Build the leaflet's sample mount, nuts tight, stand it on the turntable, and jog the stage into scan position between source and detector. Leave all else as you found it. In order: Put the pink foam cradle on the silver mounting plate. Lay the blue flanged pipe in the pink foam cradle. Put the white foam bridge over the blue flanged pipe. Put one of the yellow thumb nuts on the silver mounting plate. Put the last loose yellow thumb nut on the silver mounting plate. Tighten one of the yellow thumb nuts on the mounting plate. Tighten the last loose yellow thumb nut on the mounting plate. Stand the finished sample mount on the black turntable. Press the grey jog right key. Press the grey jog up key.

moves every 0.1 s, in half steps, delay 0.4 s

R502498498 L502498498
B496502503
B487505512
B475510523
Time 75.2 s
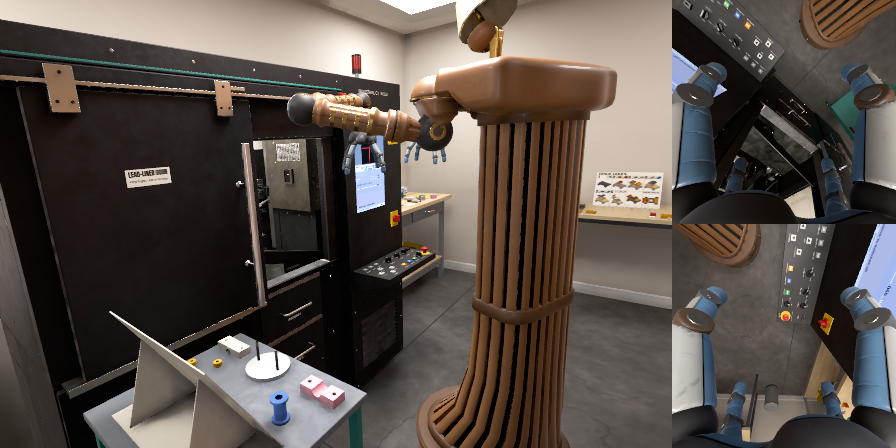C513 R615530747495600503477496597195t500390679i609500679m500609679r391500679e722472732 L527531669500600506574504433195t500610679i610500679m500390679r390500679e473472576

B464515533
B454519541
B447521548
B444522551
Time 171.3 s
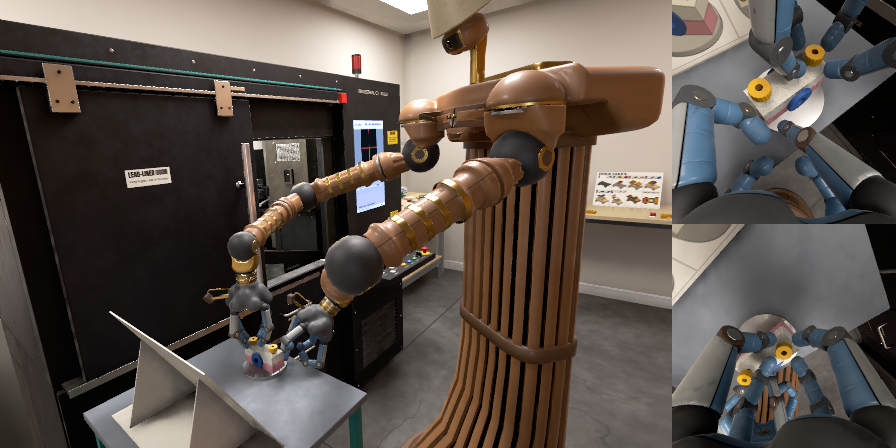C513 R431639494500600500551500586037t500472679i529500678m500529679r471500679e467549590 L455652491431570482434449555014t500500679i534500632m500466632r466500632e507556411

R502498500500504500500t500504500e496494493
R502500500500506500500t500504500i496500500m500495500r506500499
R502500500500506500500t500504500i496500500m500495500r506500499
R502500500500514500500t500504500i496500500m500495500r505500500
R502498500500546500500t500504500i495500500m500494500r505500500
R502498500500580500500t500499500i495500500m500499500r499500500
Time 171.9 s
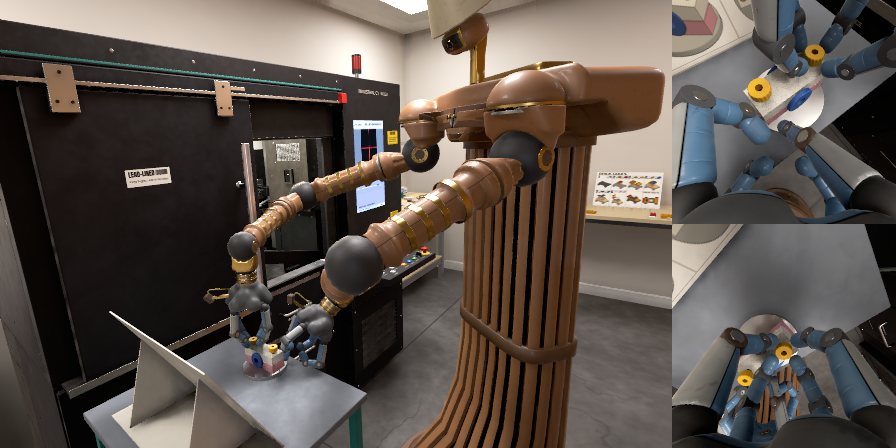C513 R431639494500600500553500585028t500476679i526500679m500524679r477500679e467548590 L455652491431570482434449555014t500500679i534500632m500466632r466500632e507556411

R500500500500594500500t500501499i499500499m500497498r503500498 Lt500497498
R502500500500596500500t500505498i495500497m500492496r508500496e509526496
R502498500500596502500t500508496i491500495m500488494r513500494
R502498500500596502500t500509496i489500494m500486493r514500493e509524494
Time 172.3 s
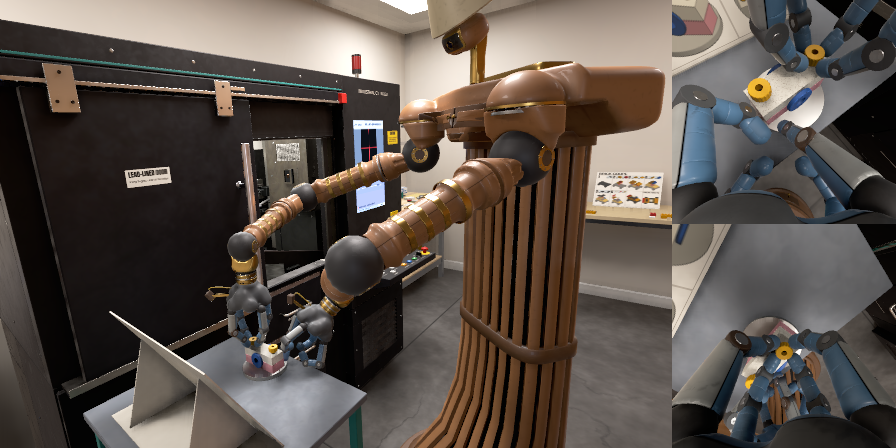C513 R431638494500600500579500562023t500478679i522500680m500521680r479500680e468551590 L455652491431570482434449555014t500500679i534500632m500466632r466500632e507556411

R502498500500596500500m499487493
R502498500500596500500
R502498500500596500500r513499494e510526490
R502498500500596500500
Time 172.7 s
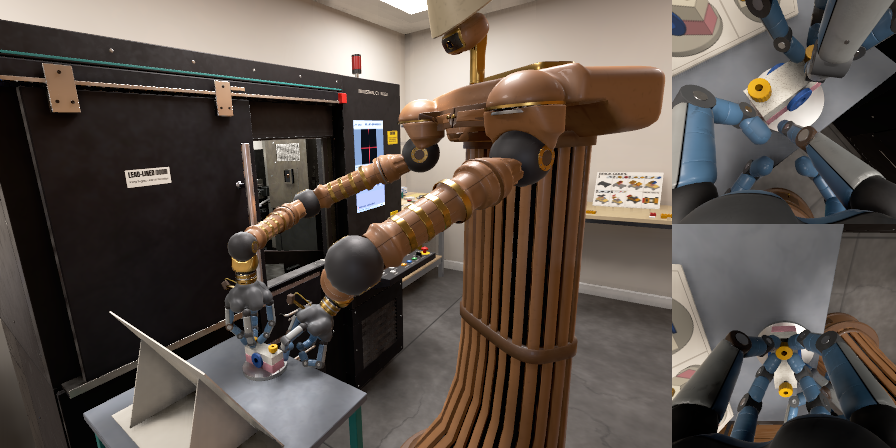C513 R431639494500600500600500493021t500480679i521500678m500520679r481500679e471557591 L455652491431570482434449555015t500500679i534500632m500466632r466500632e507556411

R502498500500596500500
R502498500502598500500
R504498499502600500500e511528485
R504498499500600500500
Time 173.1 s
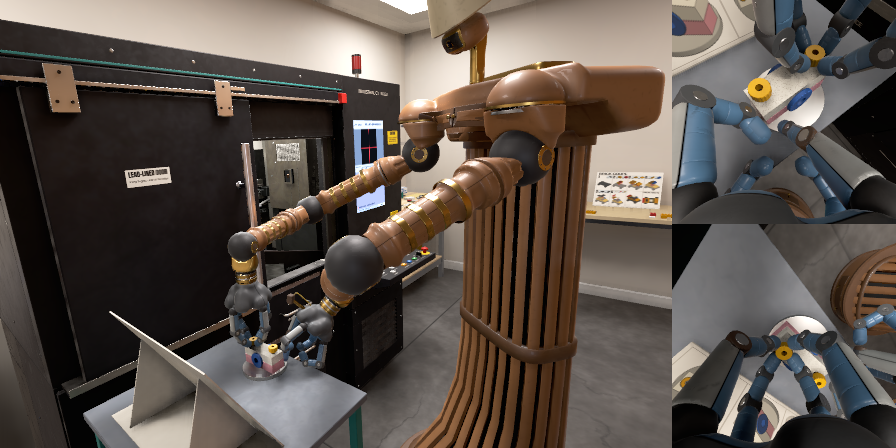C513 R431639494500600499569500427020t500480679i521500678m500520679r481500679e474564590 L455652491431570482434449555015t500500679i534500632m500466632r466500632e507556411

R504498499500600500500
R504498499500600500500
R503498497500600500500e517530482
R503498497500600500500
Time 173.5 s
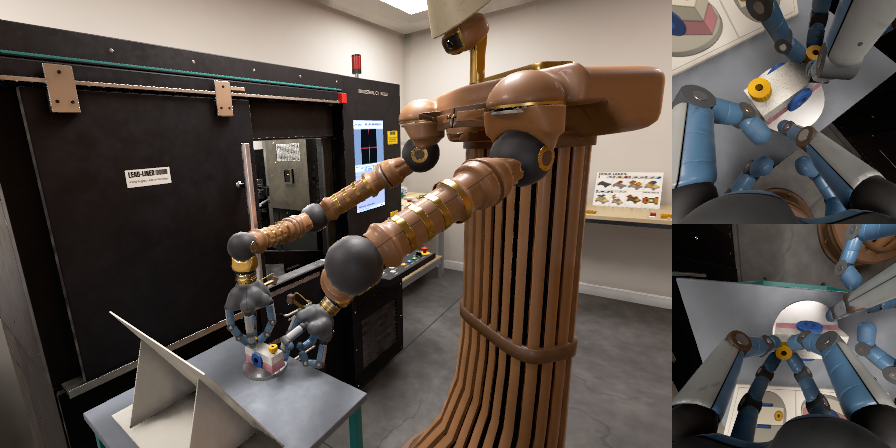C513 R431639495500600500490500401020t500479679i521500678m500519679r481499679e477571588 L455652491431570482434449555014t500500679i534500632m500466632r466500632e507556411

R503498497500600500500
R503498497500600500500e520530477
R503498497500600500500
R502498500500602502500
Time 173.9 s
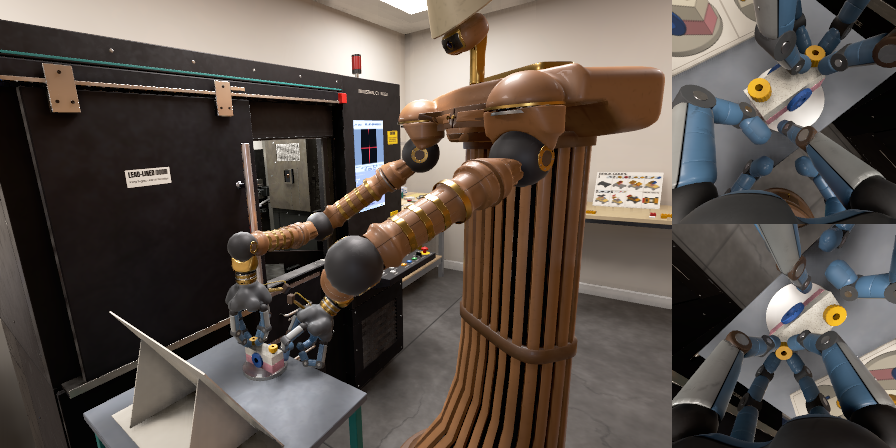C513 R431639495500600500430500429020t500480679i521500678m500520679r481499679e482579585 L455652491431570482434449555014t500500679i534500632m500466632r466500632e507556411

R502498498500604502500e523528473
R502498498500604500500
R502498500500606500500i491500495m500488494r513501492
R502498500500606502500e520526471
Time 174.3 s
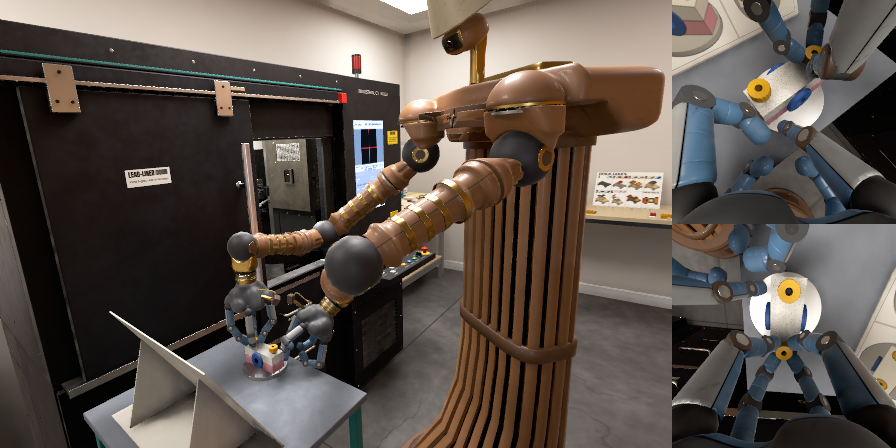C513 R431639494500600500400500499020t500480679i521500678m500519679r481499679e487587581 L455652491431570482434449555014t500500679i534500632m500466632r466500632e507556411

R502496498500606502500
R502496498500606502500
R502498500500604500500e520516469
R502496500500580500500
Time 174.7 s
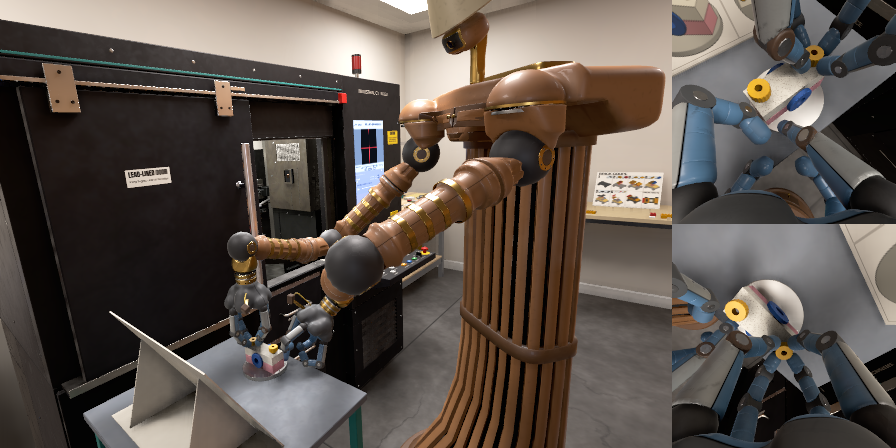C513 R431639494500600500430500572020t500480679i521500678m500519679r481500679e493594575 L455652491431570482434449555014t500500679i534500632m500466632r466500632e507556411

R502496500502538502500
hold
Rt500507496i492500497m500490495r511500495
Rt500506497i494500498m499492496r509500496
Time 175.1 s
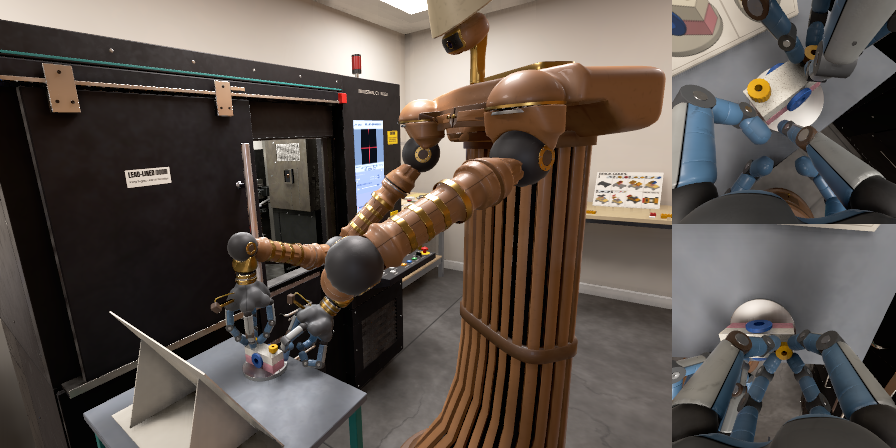C513 R431639494501600499497501600020t500480679i521500678m500520679r481500679e498598569 L455652491431570482434449555015t500500679i534500632m500466632r466500632e507556411

hold
hold
R500496502i493500497
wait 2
Rt500507496i493500496m500490495r511500494
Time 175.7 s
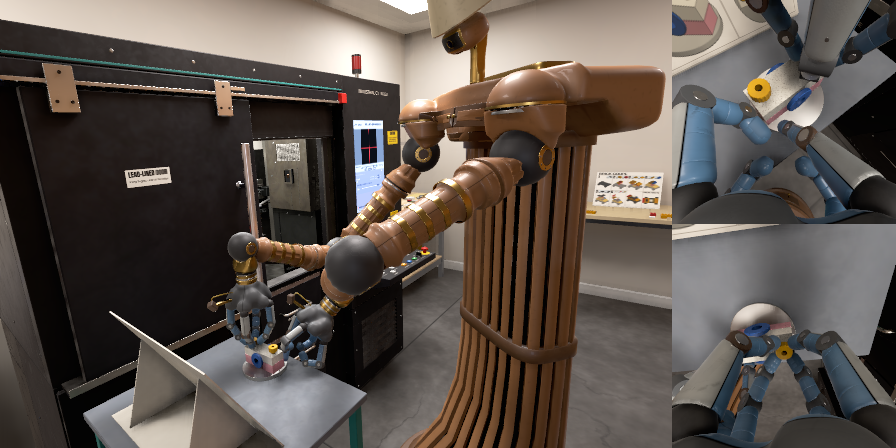C513 R431639494500600500500500600021t500479679i521500679m500520679r481500679e498598568 L455652491431570482434449555015t500500679i534500632m500466632r466500632e507556411

Rt500506497i494500497m500492496r510500495
R502496500t500505497i495500497m500493496r508500496
Rt500502499i498500499m500497499r503500499
R502496500498498500500t500499500i501500500m500501500r499500500
R502496500498494500500t500499500i501500500r499500500
R502496500500490500500t500498500i502500500m500502500r498500500
R502496500500486500500t500498500i502500500m500502500r498500500
R500496500500476500500t500495500i505500500m500506500r494500500
R500496500500446500500t500494500i505500500m500507499r493500499e479482515
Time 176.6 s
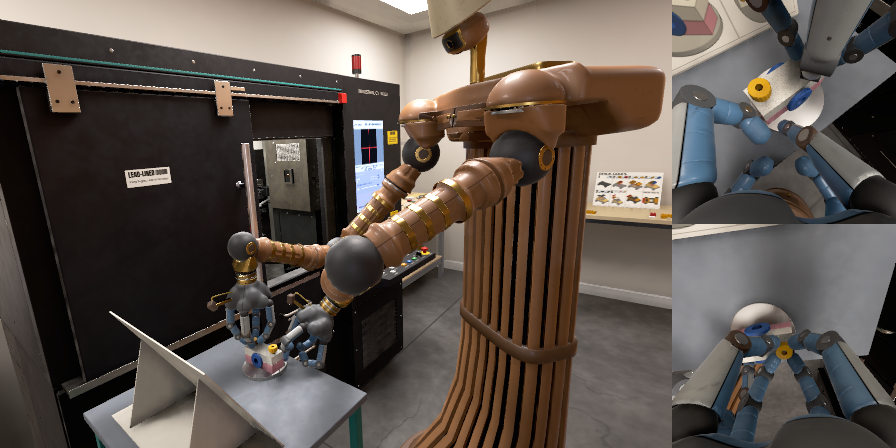C513 R431639494500600500499500600023t500478679i522500679m500521680r479500680e498598569 L455652491431570482434449555015t500500679i534500632m500466632r466500632e507556411

R500498500500416500500t500496500
R500498502500402500500m500503500 Lt500496498
R502498502500398500500e471470525
R502498502500398500500
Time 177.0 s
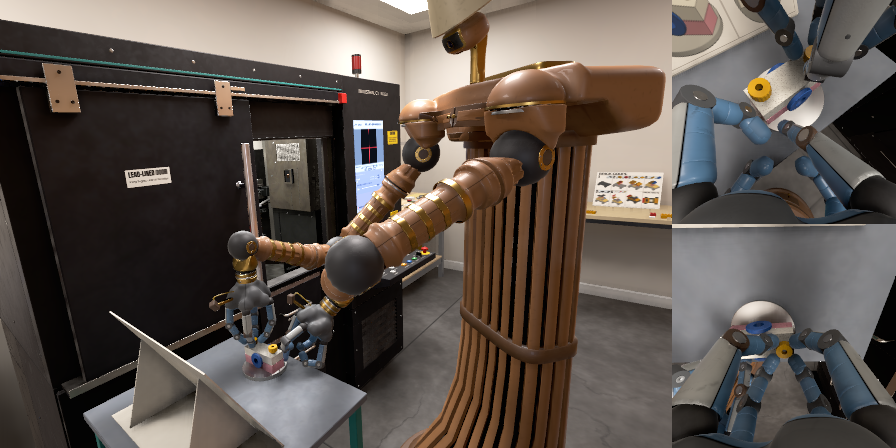C513 R431638494500600500482500598031t500474679i526500679m500525679r476500679e496597571 L455652491431570482434449555015t500500679i534500632m500466632r466500632e507556411

R502498502500400498500
R502498500500400498500e470464521
R500498500500398500500
R500498500500398500500
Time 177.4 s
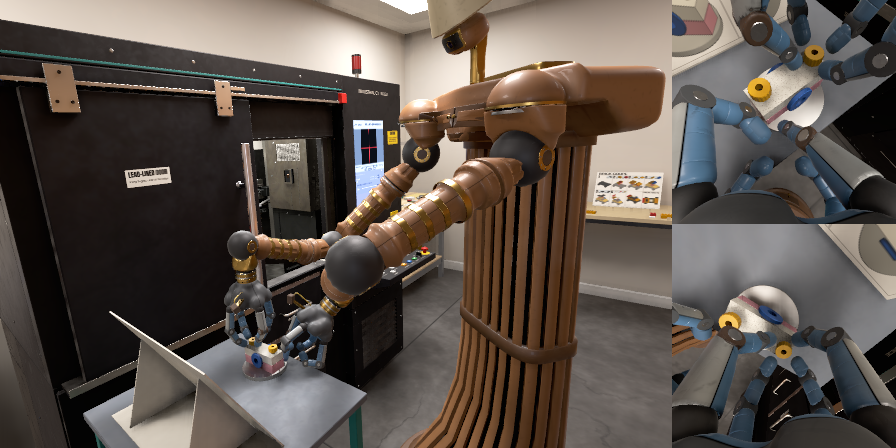C513 R431638494499600500420499560038t500472679i528500679m500529679r471500679e491591577 L455652491431570482434449555015t500500679i534500632m500466632r466500632e507556411

R502498500500400498500e471464519
R502498502500400498500
R502498502500398500500
R502498500500398500500e476460511 Lt500497498
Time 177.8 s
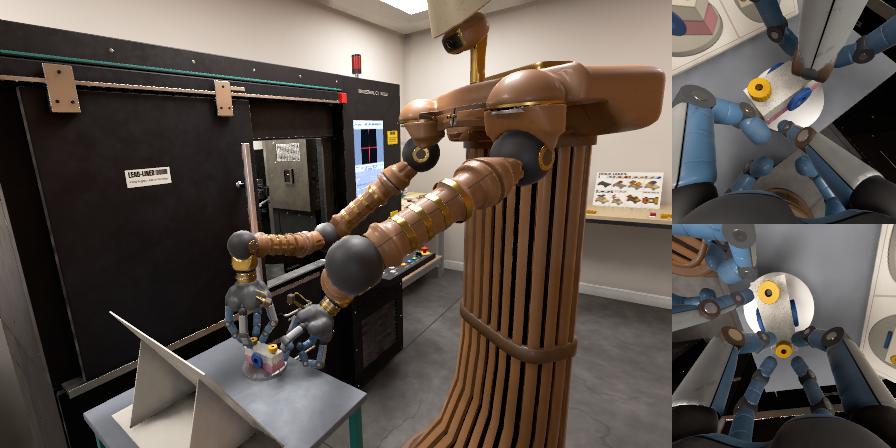C513 R431638494499600500401499486038t500472679i528500679m500529679r471500679e485584582 L455652491431570482434449555014t500500679i534500632m500466632r466500632e507556411

R502498500500400498500
R502498500500400498500
R502498500500398500500e477462507
R502498500500400500500
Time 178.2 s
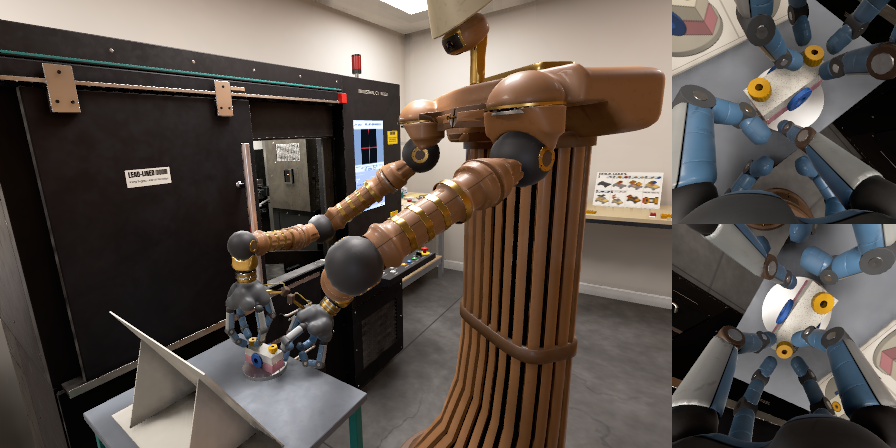C513 R431638494499600500440500420038t500472679i528500679m500529679r471500679e480576586 L455652491431570482434449555014t500500679i534500632m500466632r466500632e507556411

R500498500500402500500
R500498500500404500500e482464502
R502498502500404500500
R502498502500404500500 Lt500496498
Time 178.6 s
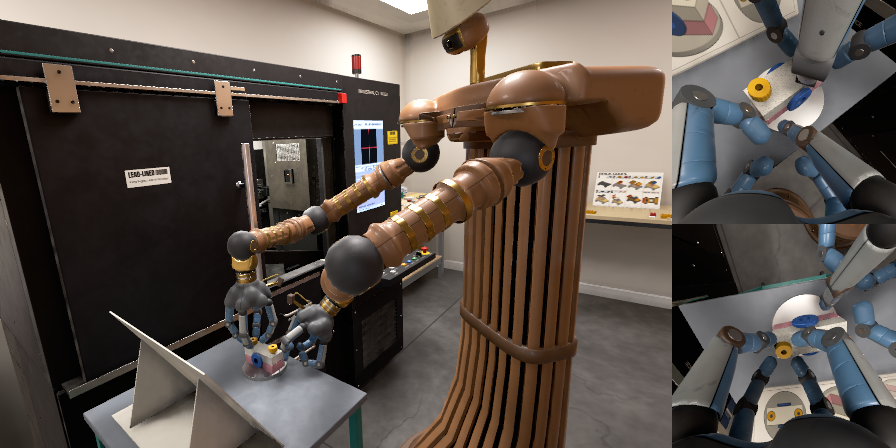C513 R431638494500600500513500401038t500472679i528500679m500529679r471500679e475568589 L455652491431570482434449555015t500500679i534500632m500466632r466500632e507556411

R502498500500404500500
R502498500500404500500e485468497
R502498500500404500500
R502498500500404500500
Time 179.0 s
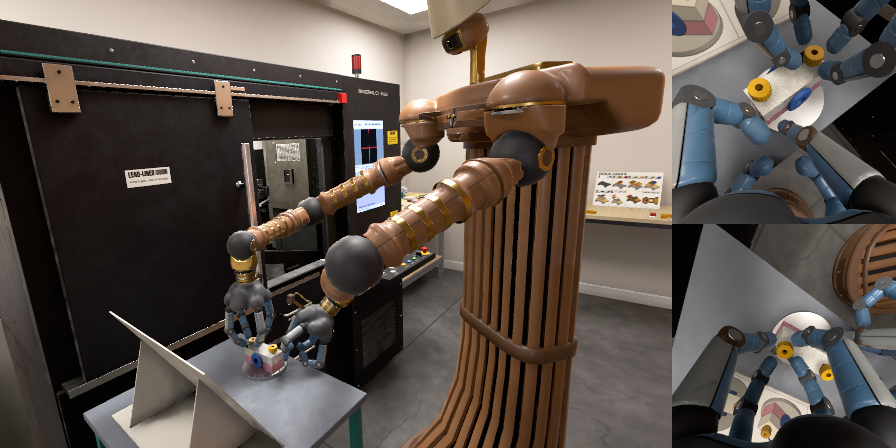C513 R431638494500600500577500436038t500472679i528500679m500529679r471500679e472561590 L455652491431570482434449555015t500500679i534500632m500466632r466500632e507556411

R502498500500404500500e489472496
R502498500500404500500
R502498500500404498500
R502500500500412500500
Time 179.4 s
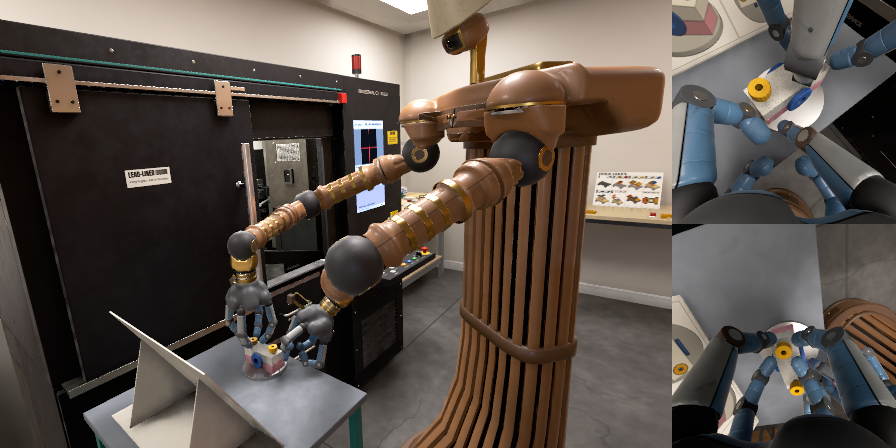C513 R431638494500600500599500514038t500472679i528500679m500529679r471500679e470555590 L455652491431570482434449555014t500500679i534500632m500466632r466500632e507556411

R502502500500436500500e495486495
R502502500500462500500
R500500500500484500500
hold
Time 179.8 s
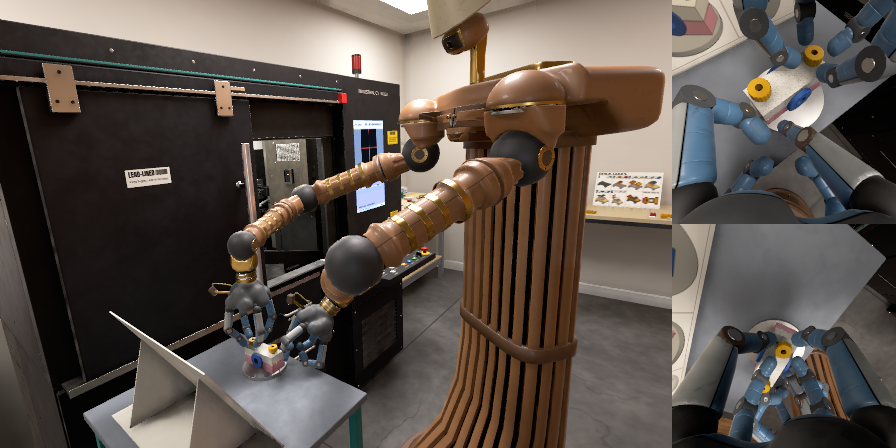C513 R431638494500600500571500571038t500472679i528500679m500529679r471500679e468550590 L455652491431570482434449555014t500500679i534500632m500466632r466500632e507556411

Lt500497498
hold
hold
hold
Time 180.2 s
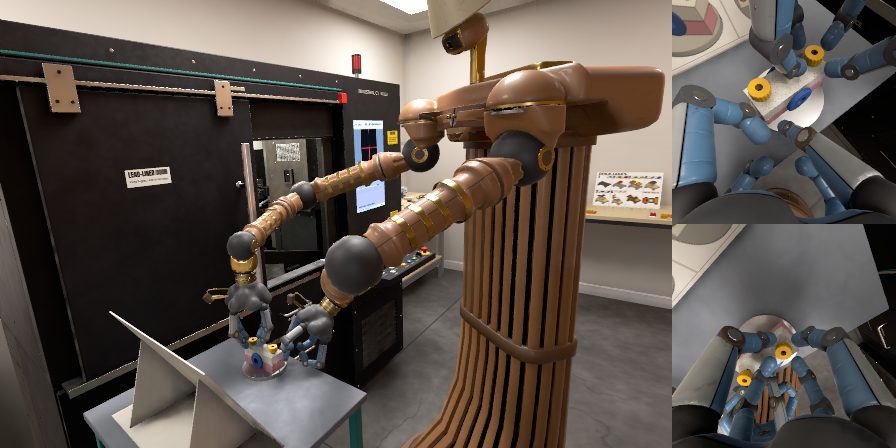C513 R431639494500600500551500586038t500472679i528500679m500529679r471500679e467548590 L455652491431570482434449555014t500500679i534500632m500466632r466500632e507556411

R502500500
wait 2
Lt500496498
hold
Rt500502500i499500500m500498500r501500500
Rt500505500i495500500m500494500r504500500 Lt500496498
R502500500500502500500t500505500
R502500500500504500500t500505500i495500500m500494500r505500500
R502498500500504500500t500505500i495500500m500494500r505500500
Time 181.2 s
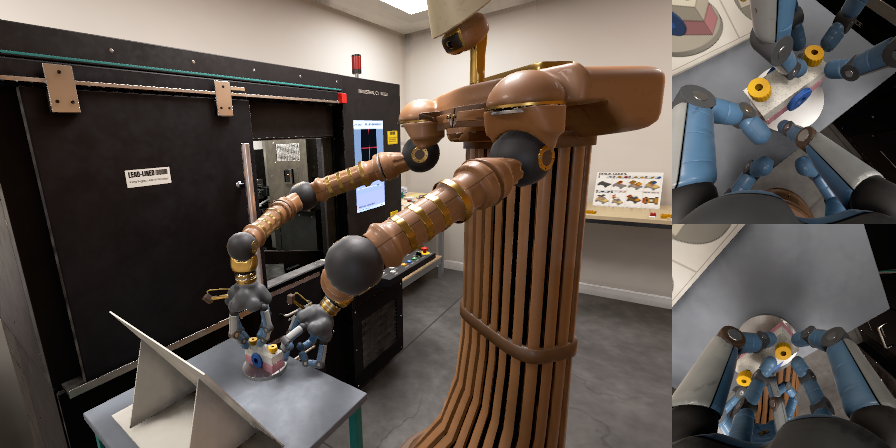C513 R431639494500600500551500586037t500472679i528500679m500529679r471500679e467548590 L455652491431570482434449555014t500500679i534500632m500466632r466500632e507556411

R502498500500506500500t500505500i495500500m500494500r505500500
R502498500500510500500t500500499i495500500m500494499r505500500
R502498500500538500500t500502499i499500500m500497499r501500500
R502500500500574500500t500506497i495500497m500493496r505500497e505516497 Lt500497498
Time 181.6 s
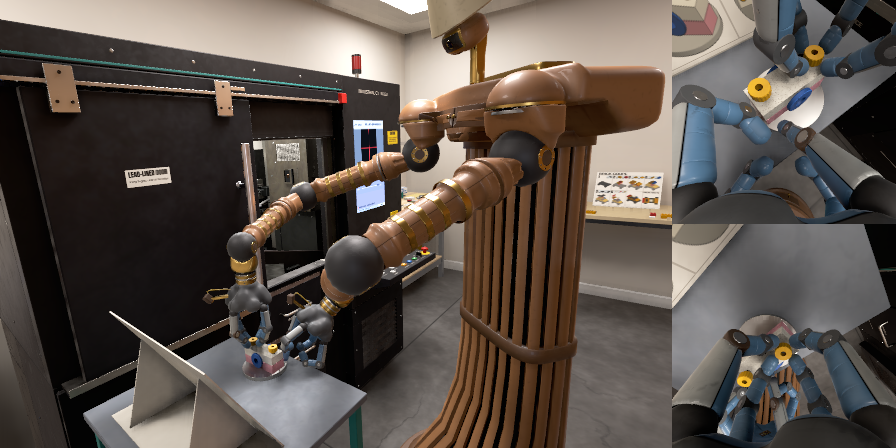C513 R431639494500600500553500585024t500478679i523500679m500522679r476500679e467549590 L455652491431570482434449555014t500500679i534500632m500466632r466500632e507556411

R502500500500592500500t500509496i491500494m500489494r509500494
R502500500500596502500t500510495i488500493m500486492r512500493
R502498500500596502500e509526496
R502498500500596500500
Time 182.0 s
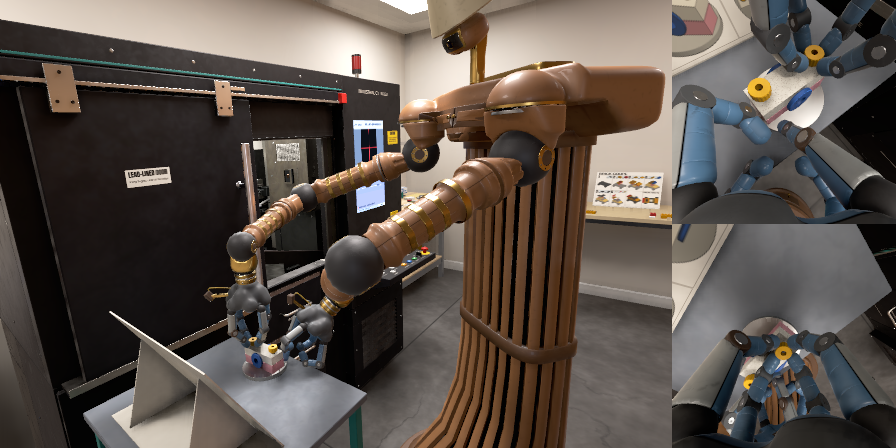C513 R431639494500600500576500565022t500479679i521500679m500520680r478500679e468551590 L455652491431570482434449555014t500500679i534500632m500466632r466500632e507556411

R502498500500596500500
R502498500500596500500r511499495e509526492
R502498498500596500500
R502498500500596500500
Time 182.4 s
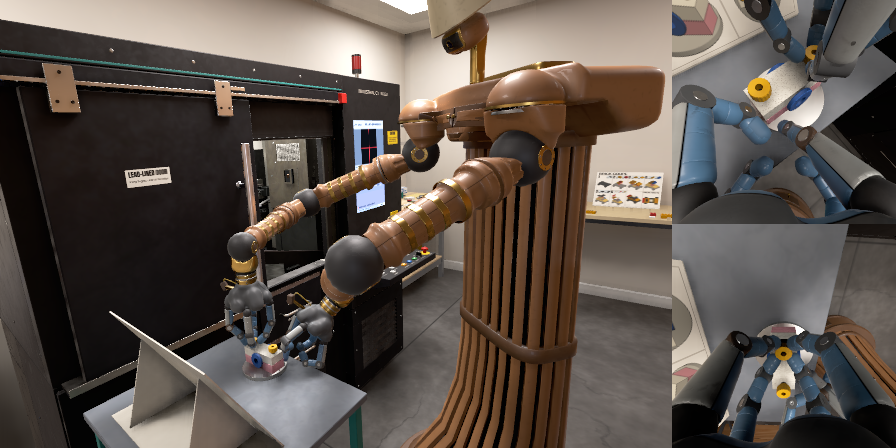C513 R431639494500600500600500497020t500480679i520500678m500520679r479500678e470557590 L455652491431570482434449555015t500500679i534500632m500466632r466500632e507556411

R502498500500596500500
R502498500500598500500e512526487
R502498500502600500500
R502498500502600502500
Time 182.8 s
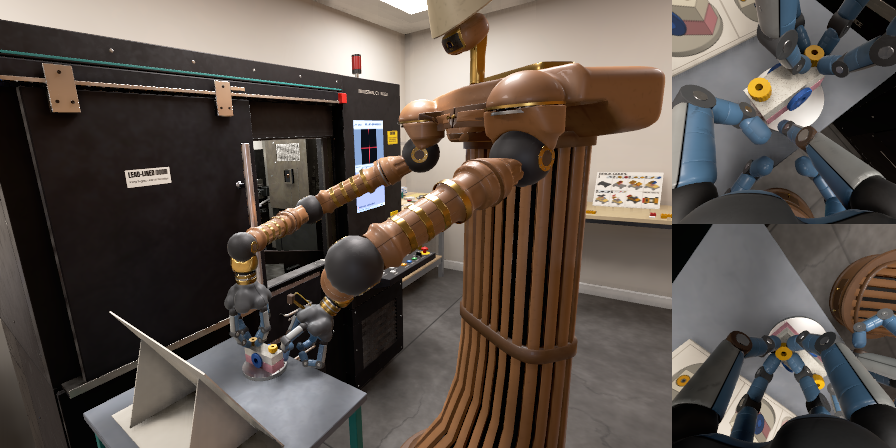C513 R431639494500600499565499424020t500480679i520500678m500520679r479500678e473564590 L455652491431570482434449555015t500500679i534500632m500466632r466500632e507556411

R502496500500600502500
R502496500500600500500e515530484
R502498500500600500500
R502498500500602500500
